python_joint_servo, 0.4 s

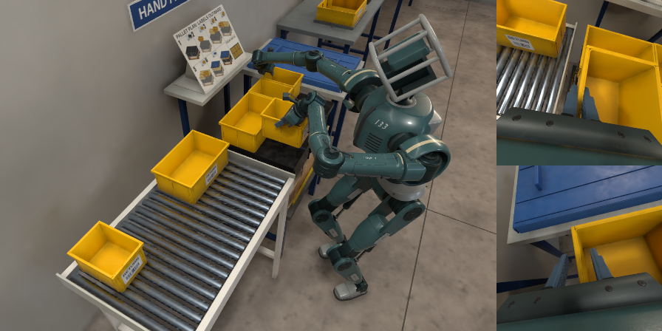R joints 75 76 -88 42 -125 86 101, 281 -817 910, -43 -51 -75, -77 64 0, 41. L joints 93 -7 -85 98 -124 78 68, 398 -212 1026, 50 -42 -75, -64 -76 0, 9. Torso joints 366. Base. Camera 773 874 1923, -16 -69 -71, -98 21 1
right.servo_j([1.314, 1.332, -1.530, 0.733, -2.182, 1.493, 1.755])
right.gripper.move(0.041)
left.servo_j([1.623, -0.128, -1.477, 1.708, -2.163, 1.355, 1.187])
left.gripper.move(0.009)
torso.move(0.366)
base.move(0.000, 0.000, 0.000)

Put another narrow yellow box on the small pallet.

right.servo_j([1.423, 1.496, -1.480, 1.136, -2.269, 1.604, 1.675])
left.servo_j([1.488, -0.137, -1.627, 1.695, -2.341, 1.261, 1.265])
left.gripper.move(0.001)
